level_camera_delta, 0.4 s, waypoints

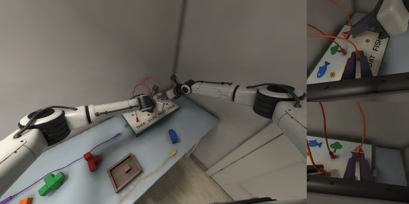R 72 494 585, -43 71 56, 80 1 61, 11. L 31 489 485, 28 70 66, 92 0 -39, 12. Base. Camera 570, 0 69 72, 100 0 0

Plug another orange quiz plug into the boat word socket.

R500510501502500499489 L500513498499500500488 B500500500
